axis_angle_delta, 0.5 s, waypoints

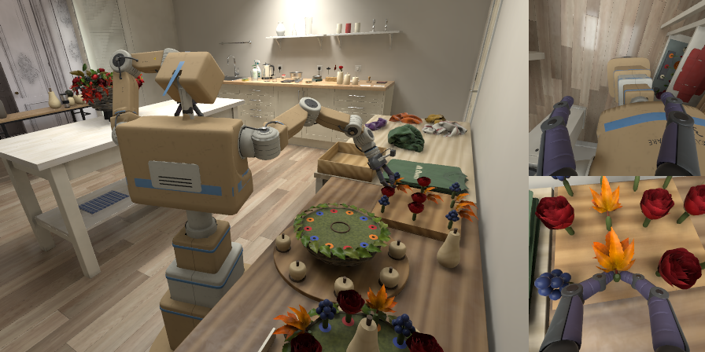R 303 -740 74, -27 -55 -79, -90 44 0, 6, tips 0 -11 145, 0 11 146. L 252 130 315, 0 0 -100, 0 -100 0, 126, tips 0 75 146, 0 -74 147. Base. Camera -900 -555 648, 87 27 -42, 27 -96 -4

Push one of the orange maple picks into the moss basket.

right position: -4.3 1.9 9.3; rotation: 0.00 -0.02 -1.00 7.8; gripper: 0.0; thumb: 0.0 0.9 -0.4; index: 0.0 -1.3 -0.6
left position: 0.0 0.0 0.0
base: 0.0 0.0 0.0
